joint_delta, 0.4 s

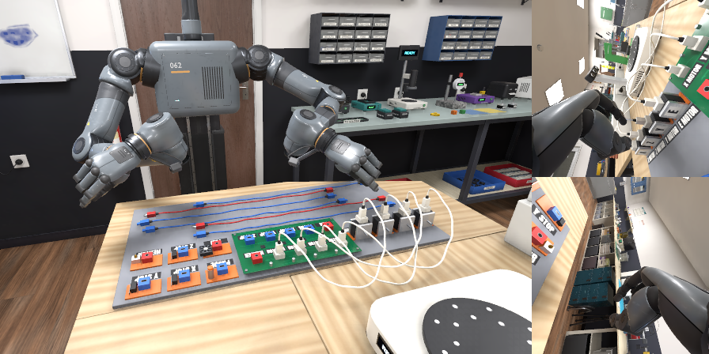R joints 22 30 -38 108 -32 -114 40, 525 -294 134, -11 -70 -70, 87 -41 28, 11, tips 17 27 124, 25 66 125, 6 44 75, -13 40 66. L joints 35 58 -52 104 -4 -83 50, 639 346 128, 18 69 -70, -96 -3 -27, 10, tips 17 -27 124, 25 -65 125, 6 -43 74, -13 -40 66. Torso joints 689. Base. Camera 1205 -94 444, -87 27 -41, 29 96 -1

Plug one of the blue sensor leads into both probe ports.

R498501501502500501500499t500500500i500500499m500501499r500500500 L502498499499500499499499t500500500i500500500m500500500r500500499 B513501584
